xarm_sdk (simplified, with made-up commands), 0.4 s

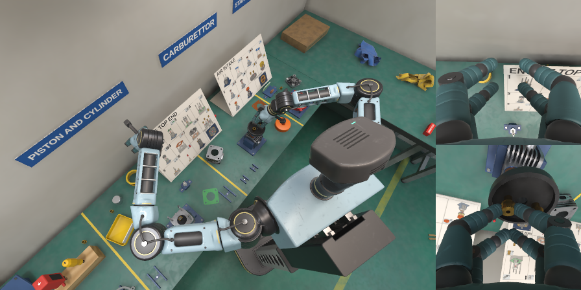R 480 -131 196, 30 25 -92, -62 78 0, 9, tips 18 -13 130, 19 13 130, -19 6 127, -19 -4 127. L 584 414 340, 60 23 -77, 36 -93 0, 26, tips 18 21 131, 19 -21 131, -19 -22 131, -19 21 131. Base. Camera 56 337 1144, 38 -22 -90, -49 -87 0
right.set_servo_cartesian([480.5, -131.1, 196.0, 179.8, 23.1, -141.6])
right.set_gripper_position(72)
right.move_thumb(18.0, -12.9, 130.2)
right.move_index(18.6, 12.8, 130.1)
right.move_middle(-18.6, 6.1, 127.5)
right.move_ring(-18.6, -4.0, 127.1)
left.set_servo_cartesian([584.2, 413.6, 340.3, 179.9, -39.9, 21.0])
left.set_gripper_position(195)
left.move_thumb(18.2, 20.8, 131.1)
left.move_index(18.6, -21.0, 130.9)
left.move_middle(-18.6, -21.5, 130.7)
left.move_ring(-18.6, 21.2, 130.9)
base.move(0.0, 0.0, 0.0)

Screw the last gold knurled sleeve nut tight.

right.set_servo_cartesian([480.3, -130.5, 197.4, 179.8, 23.0, -141.9])
right.set_gripper_position(188)
right.move_thumb(19.0, -21.3, 130.6)
right.move_index(18.6, 21.7, 130.4)
right.move_middle(-18.6, 16.2, 130.0)
right.move_ring(-18.6, -16.0, 129.6)
left.set_servo_cartesian([584.0, 414.2, 340.2, 179.9, -39.9, 21.0])
left.set_gripper_position(193)
left.move_index(18.6, -21.6, 130.8)
left.move_middle(-18.6, -21.8, 130.7)
left.move_ring(-18.6, 21.1, 130.9)
